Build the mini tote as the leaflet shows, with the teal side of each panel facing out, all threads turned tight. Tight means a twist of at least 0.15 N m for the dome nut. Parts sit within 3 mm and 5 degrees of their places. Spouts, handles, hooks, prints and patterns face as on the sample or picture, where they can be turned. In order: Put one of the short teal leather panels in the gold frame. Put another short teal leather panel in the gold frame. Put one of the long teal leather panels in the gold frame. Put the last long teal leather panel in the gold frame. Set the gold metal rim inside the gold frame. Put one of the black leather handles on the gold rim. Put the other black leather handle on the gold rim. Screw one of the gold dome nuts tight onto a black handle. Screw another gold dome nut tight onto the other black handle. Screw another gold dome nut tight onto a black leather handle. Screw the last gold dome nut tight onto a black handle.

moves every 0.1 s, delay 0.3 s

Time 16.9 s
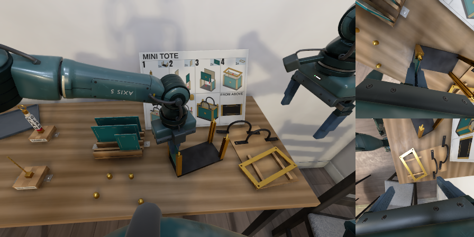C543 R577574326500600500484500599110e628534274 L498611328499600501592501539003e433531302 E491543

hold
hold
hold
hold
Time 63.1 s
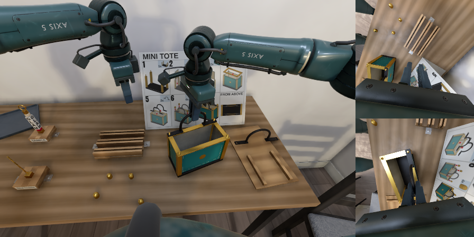C543 R513591344499600498462501592006e583536317 L464579353500600500461500592016e416520295 E491543

hold
hold
R500489500
R502478500500501500510
R513474502500502500500
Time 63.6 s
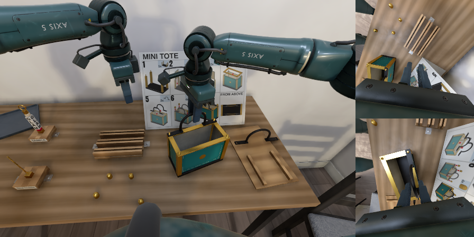C543 R513590344499600498462501592020e583536317 L464579353500600500461500592016e416520295 E491543

R526479504500503500500
R540493506500504500500
R548507508500505500500
R552514508500505500500
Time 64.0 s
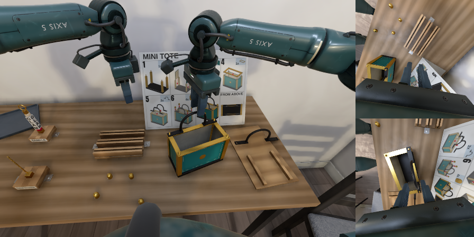C543 R517582345499600498463501593030e585533316 L464579353500600500461500592016e416520296 E491543

R551514508500505500500
R550514507500505500500
R551515507500505499500
R551514507500505499500e525504478
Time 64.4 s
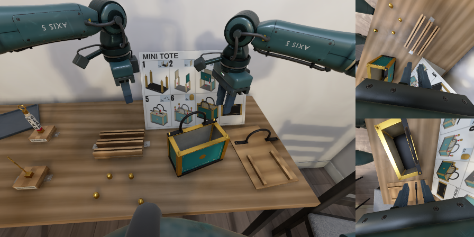C543 R537585348498600499470500595030e599535309 L464579353500600500461500592016e416520295 E491543

R551514508500505500500e523504478
R551515508501505500500e520503478
R547518507501506500500
R532524505500506500500
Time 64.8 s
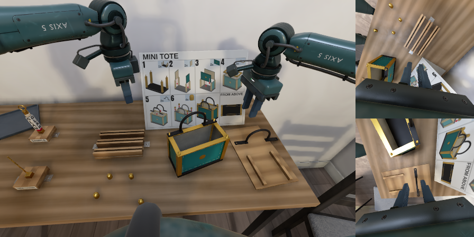C543 R560591351498600499478500597030e611538299 L464580353500600500461500592016e416521295 E491543

R514531502500505499500
R505530500500503499500
R501522500
R500511500
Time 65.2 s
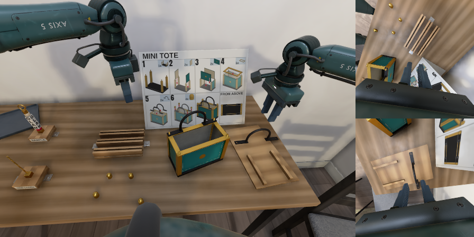C543 R576600354498600500486500599030e618540292 L464579353500600500461500592016e416520295 E491543

R499504500
hold
hold
R500507500
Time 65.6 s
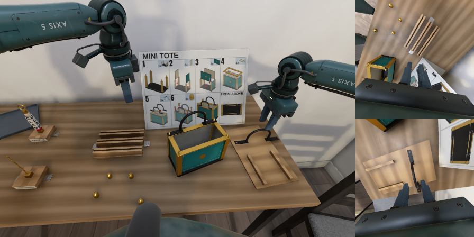C543 R577608354499600500488500599030e618543292 L464579353500600500461500592016e416520295 E491543

R500514500
R500518500
R500519500
R500518500
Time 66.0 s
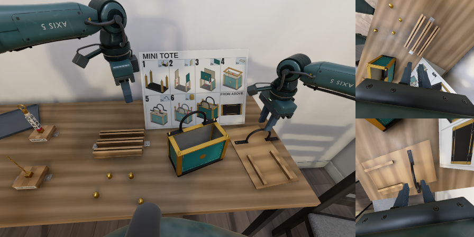C543 R577610354499600500488500599030e618543292 L464579353500600500461500592016e416520295 E491543

R500515500
R500508501
hold
R500500500
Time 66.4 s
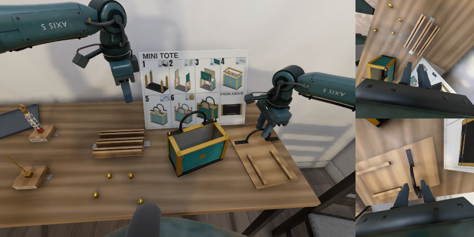C543 R577618354499600500488500599030e617546293 L464579353500600500461500592016e416520295 E491543

R500500500500500500469
R500500500
hold
hold
hold
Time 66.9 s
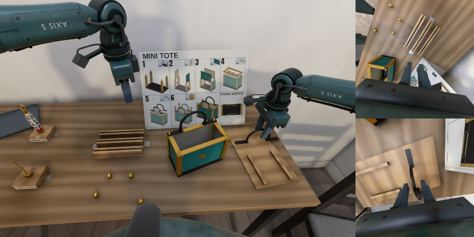C543 R577619354499600500488500599027e617546293 L464579353500600500461500592016e416520295 E491543

hold
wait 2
R500489500
R500478500
R500466500
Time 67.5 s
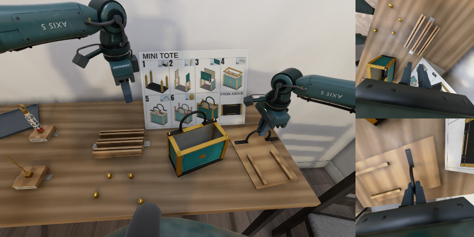C543 R577619354499600500488500599007e617546293 L464579353500600500461500592016e416520295 E491543

R499457499
R495453497
R488454494500499500500e499483500
R477461490500497500500
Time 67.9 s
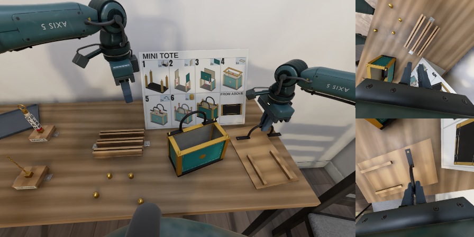C543 R577610354499600500488500599006e617544292 L464579353500600500461500592016e416520295 E491543

R467471485499495500500
R460480481499495500500
R457487479500494500500
R455491478500494500500
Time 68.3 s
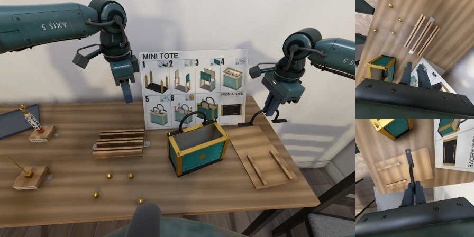C543 R571591352499600501486499599006e618538292 L464579353500600500461500592016e416520295 E491543

R456492479499494500500
R455492479499494501500
R455492479500494501500
R455492478500494500500e475490519
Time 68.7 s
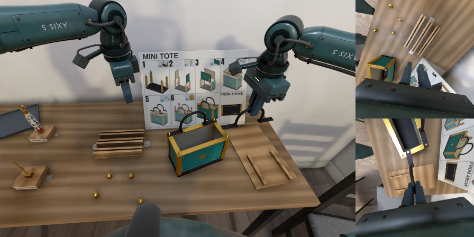C543 R553585343499600500477500597006e613536297 L464579353500600500461500592016e416520295 E491543

R457493479500494500500
R462498482500494500500
R470504486500495501500
R482511491
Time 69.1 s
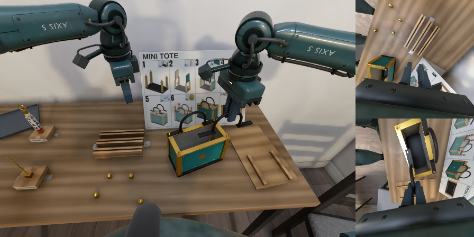C543 R534581333499600500468500595006e603533306 L464579353500600500461500592016e416520295 E491543

R493514496
R498510499
hold
hold
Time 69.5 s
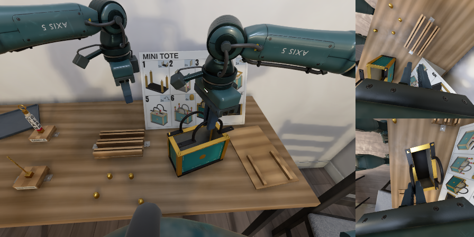C543 R521582327499600500462500593006e595533311 L464579353500600500461500592016e416520295 E491543

hold
R501503500
R501506500
R500507500500499499500
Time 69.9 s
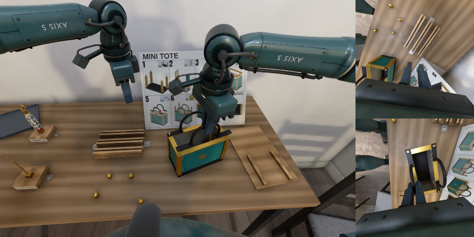C543 R521585327499600499462500593006e594534312 L464579353500600500461500592016e416520295 E491543

R500506500
R500506500
R501506500
hold
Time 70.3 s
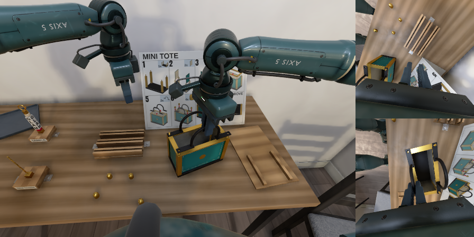C543 R521587327499600499461500592006e594535312 L464579353500600500461500592016e416520295 E491543

hold
hold
R500503500
R500505500
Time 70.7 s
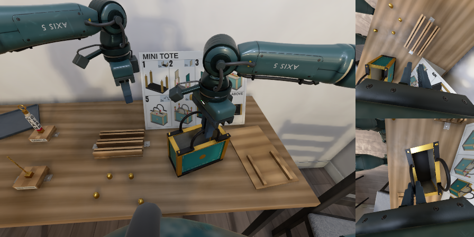C543 R521589327499600499461500592006e594536312 L464579353500600500461500592016e416520295 E491543

R500504500
R500502500500500500514
hold
hold
hold
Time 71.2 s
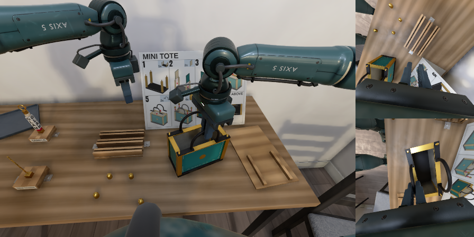C543 R521590327499600499461500592006e594536312 L464579353500600500461500592016e416520295 E491543

hold
hold
R500490500 L496507493500494500517
R500479500 L492514485500487500500
R502468497 L487522477500480500500e477500489
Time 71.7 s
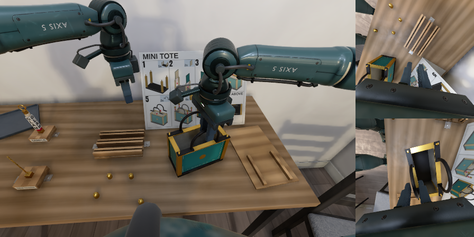C543 R521591327499600499461500592020e594536312 L464579353500600500461500592016e416520295 E491543

R508463493 L484527471500474500500e474500487
R518472482 L483530467500471500500e473504486
R528485472 L483532466499470500500e474505485
R533494467 L482533465499469500500
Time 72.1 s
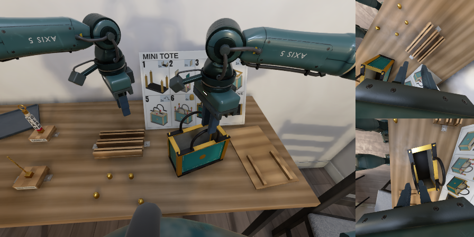C543 R522580326499600500461500592020e595533311 L460587346499600500441499581033e410521293 E491543

R533498467 L483532466500469500500
R530503469 L483533467500469500500
R525506475 L484531470500472500500
R515511485 L488528478500480500500
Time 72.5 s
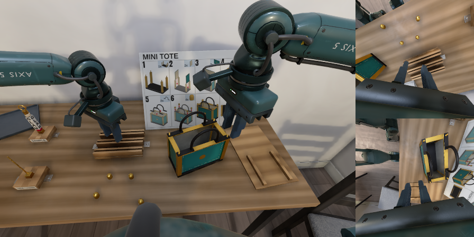C543 R534575314499600500461500592020e605530304 L453601331499600500412500547033e398523286 E491543

R507514493 L493526486500487500500
R502510498 L496523493499493501500e500508502
L498518497e503505504
Re499497500 L500510500500500500500
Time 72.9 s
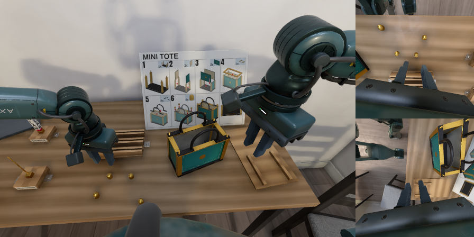C543 R542575305499600500461500592020e615530295 L446611320500600500401500513033e390524281 E491543

hold
R500500500
L500500500
L500501500
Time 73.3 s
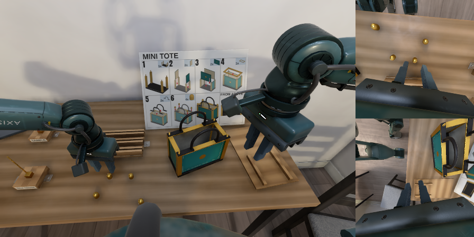C543 R543579305500600500461500592020e616533293 L446620318499600500400499509033e391530281 E491543

L500507500
L500514500
L500518500
L499519501
L499518500
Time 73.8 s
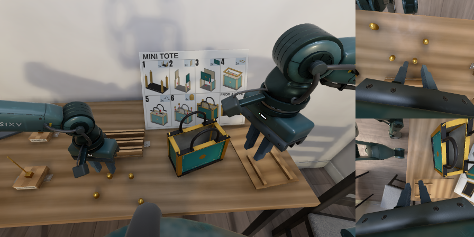C543 R543579305500600500461500592020e616533293 L446622318499600500400499510033e391531282 E491543

L500514500
L500508500500499500500
hold
hold
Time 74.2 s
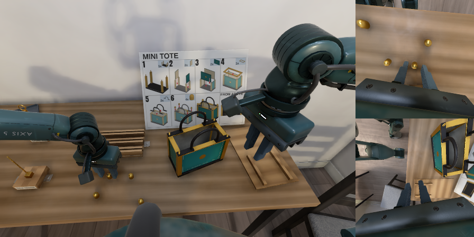C543 R543579305500600500461500592020e616533293 L446630318499600500400499510033e392535283 E491543

L500500500500500500466
hold
hold
hold
hold
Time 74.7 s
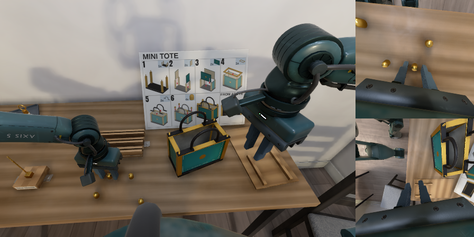C543 R543579305500600500461500592020e616533293 L446631318499600500400499509033e392536284 E491543

hold
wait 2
R499502506498505501479 L500489500500492500500
R497505513496511503500 L502478501500483500500
R495507521493517504500 L510470504500473500500e502483500
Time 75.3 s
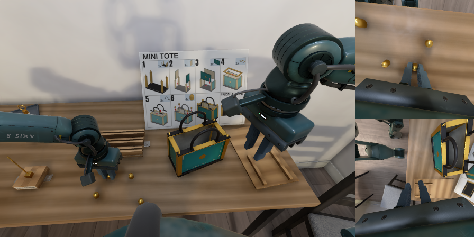C543 R543579305500600500461500592020e616533293 L446631318499600500400499509015e392536284 E491543

R494509526490521505500 L520467507500466500500e511481507
R494510529489523506500 L531468512500463500500e520484514
R494510529488523505500 L538472515500462500500e527487518
R493509529487523503500 L541474516500462500500e531488519
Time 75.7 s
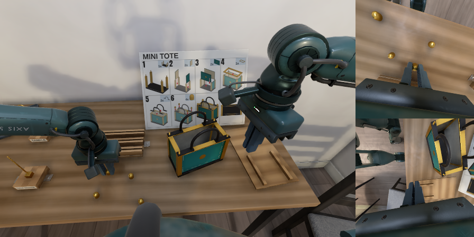C543 R542581310496600494476505597000e616534294 L447623319499600500401499485015e392532283 E491543

R493508529486523503500 L541474516500462500500e534487518
R493509530486524502500 L542473516500462500500
R493509530485523501500 L542474516501462500500
R493509528486520500500 L541474516501462500500
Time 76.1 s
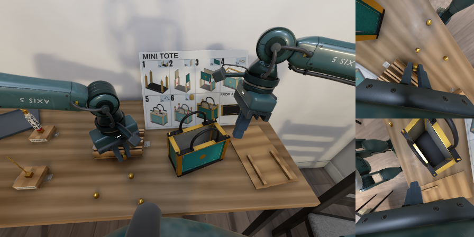C543 R539585322484596478509523597000e612537298 L463610325499600500425499434015e403526290 E491543

R494510526487518499500 L541474516501462499500
R496514519490514499500 L538480515500465499500
R497517513493510500500 L532487513500471500500
R498517507496505500500 L520500508500481500500
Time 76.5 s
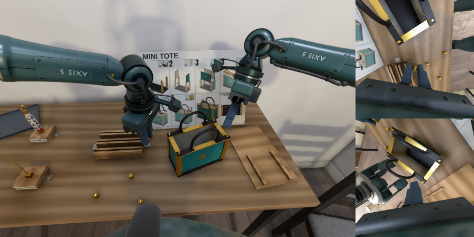C543 R535589335473589464539544581000e605540305 L481599332498600500472500404015e419520297 E491543

R499516503 L509511503501491500500
R500512500 L502511501
R500509500 L500504500500500499500
R500506500500501500500
